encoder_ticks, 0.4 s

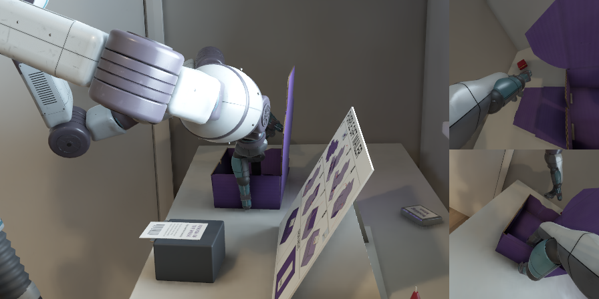R joints 87 22 -102 93 78 -41 -11, 591 129 22, -1 -9 -100, 12 99 -9, 5, tips 21 44 153, 30 69 152, 6 70 153. L joints 16 26 10 115 9 -89 32, 583 464 70, -4 -2 -100, -83 -55 5, 0, tips 83 -118 98, 34 -101 130, 6 -105 137. Torso joints 533. Base. Camera 671 -1273 543, -9 96 -27, 100 8 -4
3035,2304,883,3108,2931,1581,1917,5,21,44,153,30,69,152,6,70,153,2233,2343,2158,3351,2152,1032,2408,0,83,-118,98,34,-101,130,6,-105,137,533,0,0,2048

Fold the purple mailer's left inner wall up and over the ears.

3029,2300,876,3098,2927,1582,1913,0,23,55,150,30,68,152,6,68,152,2247,2327,2154,3338,2104,1026,2446,0,83,-118,98,34,-101,129,7,-105,138,532,0,0,2048
